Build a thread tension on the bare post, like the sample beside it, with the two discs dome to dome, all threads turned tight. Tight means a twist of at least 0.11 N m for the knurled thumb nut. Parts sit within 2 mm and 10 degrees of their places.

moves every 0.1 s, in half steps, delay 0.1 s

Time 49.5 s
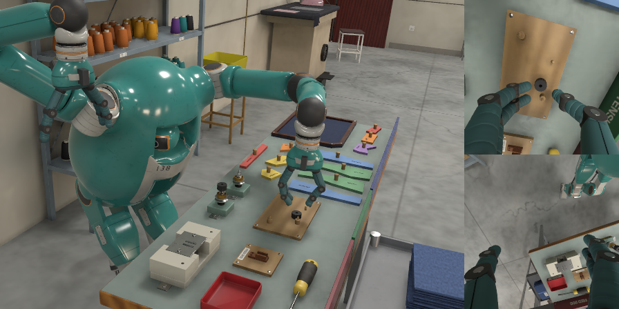C523 R426588499499600501566500575126t500425646i512574647m488574647e363553530 L555642533499600500598501479033t500525646i512476647m488475647e560588608

hold
hold
L498510500
L498520500500500498500
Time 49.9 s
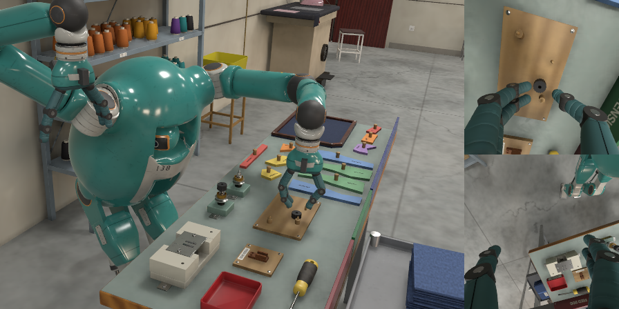C523 R426588499499600501566500575126t500425646i512574647m488574647e363553530 L555643533500600500598500479033t500525646i512476647m488475647e561588608

L498526502
L498524500
L500520500
L500516500
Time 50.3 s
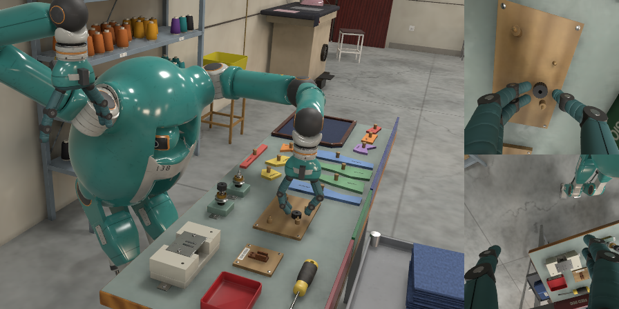C523 R426588499499600501566500575126t500425646i512574647m488574647e363553530 L554648533501600500598499479033t500525646i512476647m488475647e561591608

L500514500
L500510500
hold
Lt500495500i500505500m500505500
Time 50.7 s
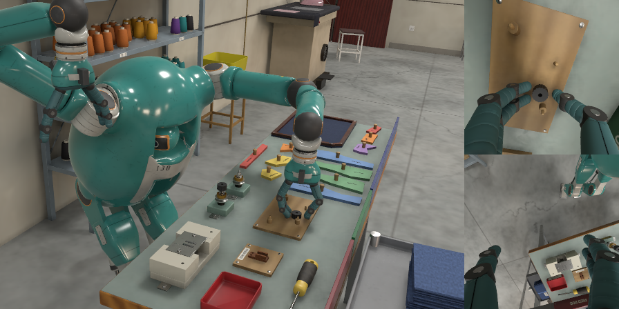C523 R426588499499600501566500575126t500425646i512574647m488574647e363553530 L554650533501600500598499479032t500525646i512476647m488476647e561592608

Lt500494500
Lt500494500i500505500m500506500
Lt500494500i500505500m500506500
Lt500494500i500505500m500506500
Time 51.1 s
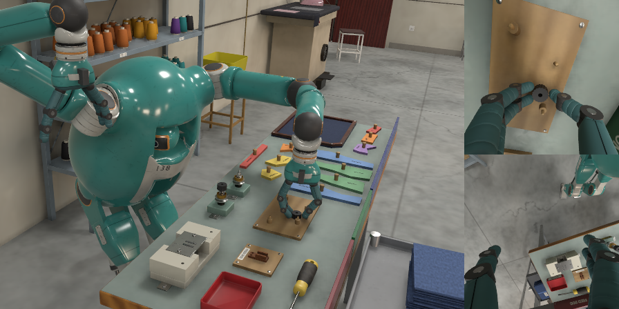C523 R426588499499600501566500575126t500425646i512574647m488574647e363553530 L555650533501600500598499479021t500519646i512481647m488481647e561592608

Lt500494500i500505500m500506500
Lt500497499i500501499m500502499
Lt500494497i500503498m500504498
Lt500491496i500506498m500506498
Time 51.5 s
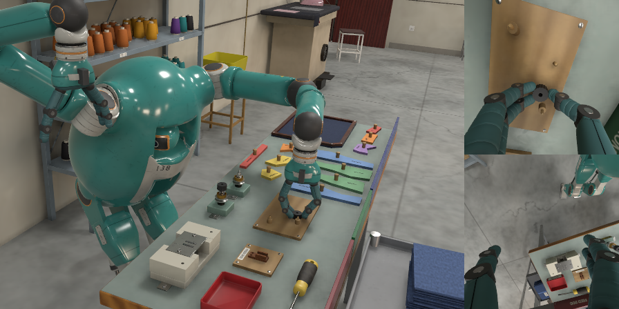C523 R426588499499600501566500575126t500425646i512574647m488574647e363553530 L555650533501600500598499479018t500518646i512482647m488483647e561592608

Lt500489496i500507498m500507498
Lm500507498
hold
Lt500491497
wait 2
L500496500
L500486500
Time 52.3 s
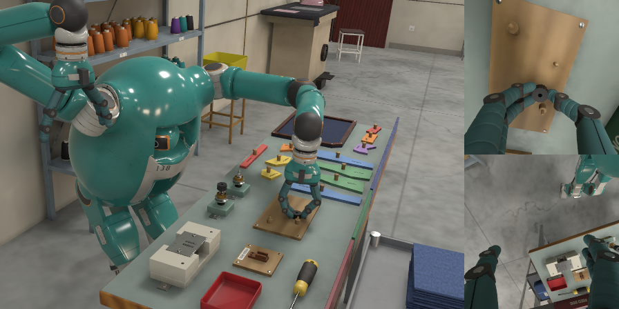C523 R426588499499600501566500575126t500425646i512574647m488574647e363553530 L554650533501600500598500479017t500517646i512483647m488483647e561592608

L500472500
L498464502500498500500
L488454510500490500500
L475446522500482500500
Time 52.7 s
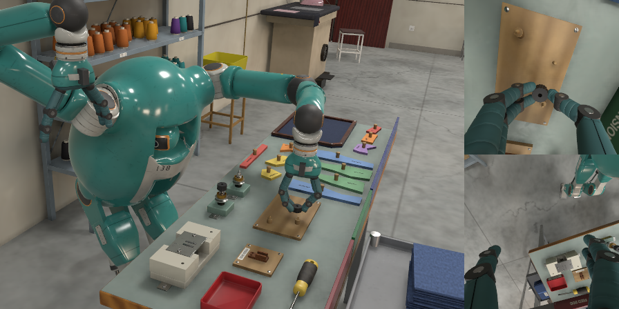C523 R426588499499600501566500575126t500425646i512574647m488574647e363553530 L553643534501600500598499481017t500517646i512483647m488483647e561588608

L456444540500476500500e514458535
L438450557500472502500
L428462568500468502500
L426474569502468500500
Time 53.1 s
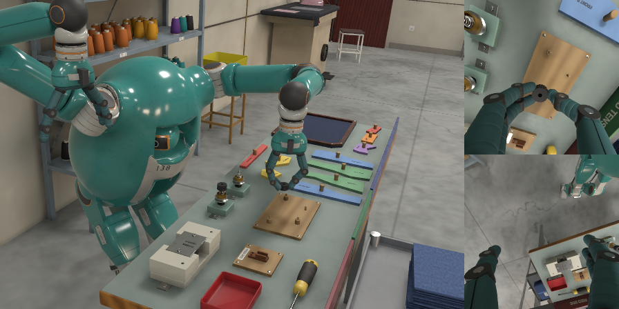C523 R426588499499600501566500575126t500425646i512574647m488574647e362553530 L542632545501600499600499502017t500517646i512483647m488483647e564580616

L423484571502470500500
L421492573502470502500
L423500571502470502500
L431506564502472502500
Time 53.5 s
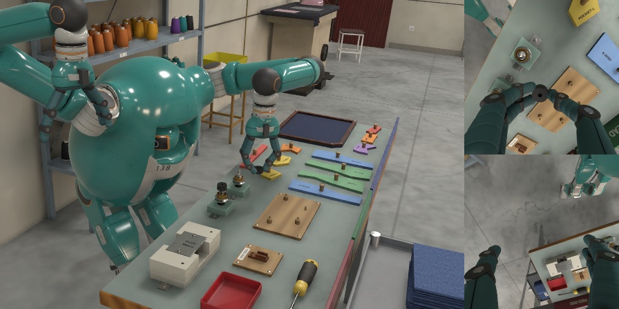C523 R426588499499600501566500575126t500425646i512574647m488574647e362553529 L525630561501600500597499524017t500517646i512483647m488483647e566576623

L446510549500478502500
L461512535500484502500
L478514518502490502500
L493516505502496500500
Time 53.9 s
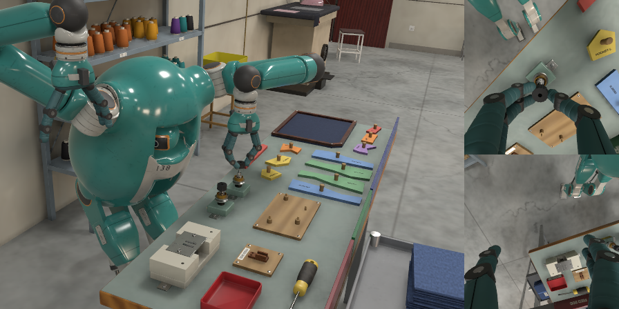C523 R426588499499600501566500575126t500425646i512574647m488574647e362553530 L517633569500600500593500536017t500517646i512483647m488483647e567575624

hold
hold
hold
L502502500
L504502501500500502500
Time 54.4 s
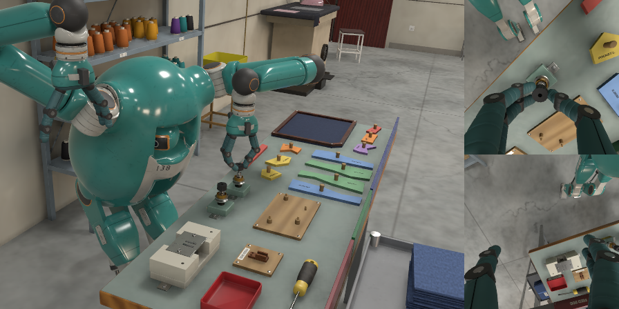C523 R426588499499600501566500575126t500425646i512574647m488574647e362553530 L517634569501600500593499536017t500517646i512483647m488483647e567576624

L504504499
L502506498
L500508500
L500506500
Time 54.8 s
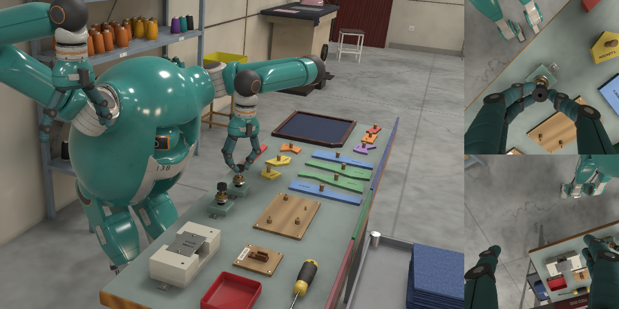C523 R426588499499600501566500575126t500425646i512574647m488574647e362553530 L517635569500600500593500536017t500517646i512483647m488483647e567577624

hold
L500502500
hold
L500502498
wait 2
L500502498500546500500t500487495i500510496m500510496
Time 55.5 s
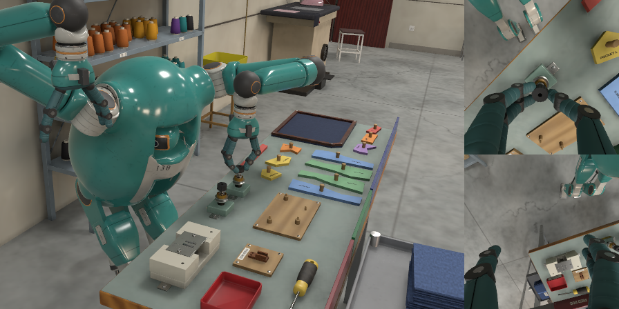C523 R426588499499600501566500575126t500425646i512574647m488574647e363553530 L517636569500600500593500536016t500517646i512483647m488483647e567577624

L500502498500590500500t500486494i500511496m500511496
L500502498500608500500e501510496
L500502498498610498500
L498502498498612498500
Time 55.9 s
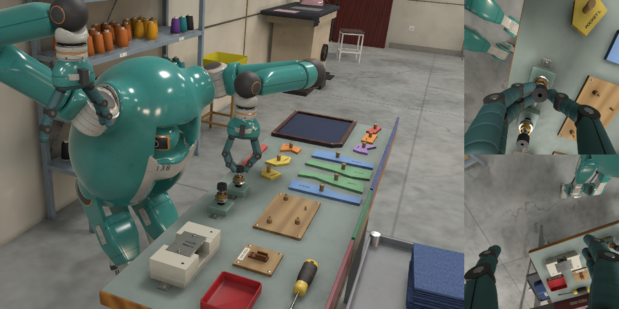C523 R426588499499600501566500575126t500425646i512574647m488574647e363553530 L517636569500600500594500465016t500516645i512483646m488484646e568580623

L498502498500612500500
L498502500500610500500
L498502500498610500500
L498502500498610498500
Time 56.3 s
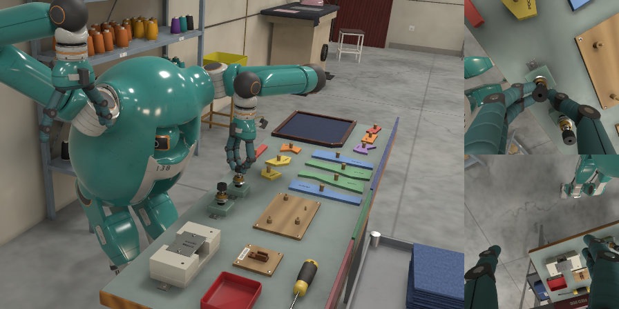C523 R426588499499600501566500575126t500425646i512574647m488574647e363553530 L517636568499600500539500408016t500516645i512483646m488484646e568584622

L498502500500610498500
L498502500500610498500e501510496
L500502500500610500500
L500502502498610500500
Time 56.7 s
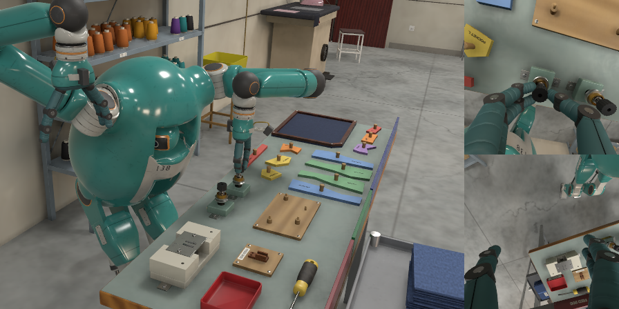C523 R426588499499600501566500575126t500425646i512574647m488574647e363553529 L516636568500600500460500408016t500516645i512483646m488484646e568587621

L500502502498610500500
L500502502500610500500
L500502502500612498500
L502502502498610500500
